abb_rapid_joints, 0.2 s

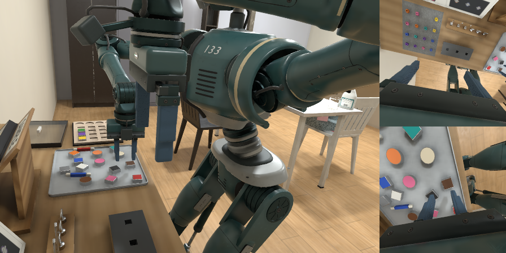R joints 90 36 -113 131 -105 74 12, 295 -119 52, -1 -3 -100, -100 9 0, 39. L joints -20 112 42 121 118 -96 44, 333 316 310, 0 0 -100, 0 -100 0, 110. Torso joints 366. Base. Camera 428 661 455, -38 -86 -34, -92 37 9
T_ROB_R: MoveAbsJ [90.4,36.1,-113.2,130.7,-104.6,74.5,12.1], vmax, fine, tool0;
T_ROB_R: g_MoveTo 38.8;
T_ROB_L: MoveAbsJ [-20.0,112.0,42.3,121.1,118.4,-96.0,44.4], vmax, fine, tool0;
T_ROB_L: g_MoveTo 110.0;
Set_torso [366.2];
Set_base [0.0,0.0,0.0];

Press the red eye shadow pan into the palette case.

T_ROB_R: MoveAbsJ [88.4,27.4,-111.3,129.0,-104.6,74.7,19.8], vmax, fine, tool0;
T_ROB_L: MoveAbsJ [-20.1,111.7,42.1,121.4,118.1,-95.8,44.5], vmax, fine, tool0;
Set_torso [368.4];
